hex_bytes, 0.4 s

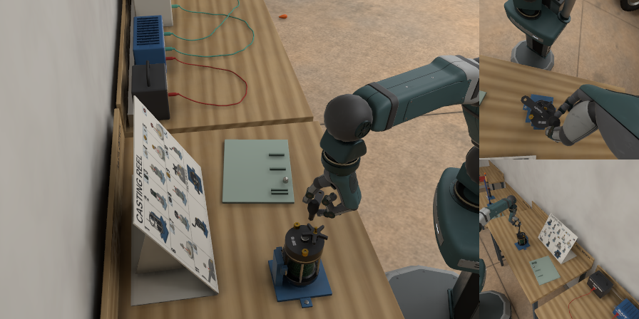R 149 717 676, -55 80 25, 72 60 -34, 12, tips 17 28 124, 16 64 125, 6 45 63. Base. Camera 969, 0 66 75, 100 0 0

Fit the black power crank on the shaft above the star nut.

6BB8DA7887FF5D251AFFF800800800800800800800800800800800800
